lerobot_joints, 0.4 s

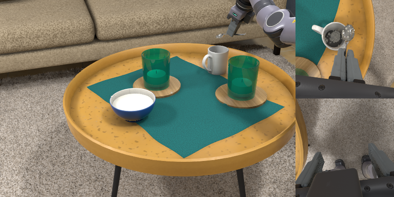R joints 95 5 -101 78 -83 80 -108, 454 7 570, 0 0 -100, 0 -100 0, 94. L joints 73 18 -45 42 37 -79 -132, 697 302 592, 42 12 -90, 54 -83 14, 6. Torso joints 24. Camera -607 935 1135, 84 -19 -50, -25 -97 -4
{"right_j1.pos": 94.9, "right_j2.pos": 4.9, "right_j3.pos": -101.5, "right_j4.pos": 78.0, "right_j5.pos": -82.8, "right_j6.pos": 80.3, "right_j7.pos": -108.0, "right_grip.pos": 100, "left_j1.pos": 73.2, "left_j2.pos": 17.6, "left_j3.pos": -44.8, "left_j4.pos": 41.8, "left_j5.pos": 36.7, "left_j6.pos": -79.3, "left_j7.pos": -132.4, "left_grip.pos": 6, "t1.pos": 23.7}

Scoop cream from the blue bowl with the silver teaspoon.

{"right_j1.pos": 94.9, "right_j2.pos": 4.9, "right_j3.pos": -101.5, "right_j4.pos": 78.0, "right_j5.pos": -82.8, "right_j6.pos": 80.3, "right_j7.pos": -108.0, "right_grip.pos": 100, "left_j1.pos": 65.8, "left_j2.pos": 25.5, "left_j3.pos": -46.0, "left_j4.pos": 61.7, "left_j5.pos": 31.8, "left_j6.pos": -80.5, "left_j7.pos": -123.5, "left_grip.pos": 7, "t1.pos": 23.7}
